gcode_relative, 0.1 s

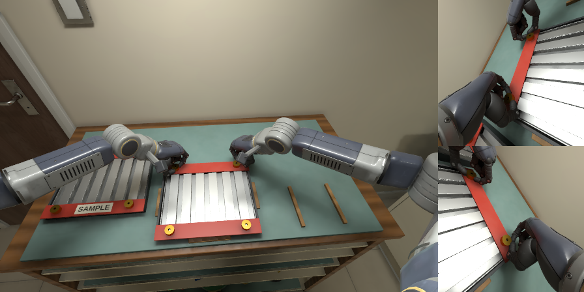R 562 -116 896, 0 0 -100, 85 53 0, 0, tips 16 43 103, 19 57 106, 6 45 63, -10 43 56, -22 42 50. L 554 98 895, 0 0 -100, -69 72 0, 7, tips 20 -31 106, 18 -61 108, 6 -45 63, -10 -43 56, -22 -42 51. Base. Camera 115 -9 1456, 69 -5 -72, -8 -100 0

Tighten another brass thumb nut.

T1 G91 G1 X0.6 Y-1.2 Z-0.1
T1 M100 (thumb) 0.1 1.4 -0.1
T1 M100 (index) 0.1 -1.6 -0.3
T2 G91 G1 X-0.1 Y0.3 Z0.0 A0.0 B0.0 C0.0 S0.0
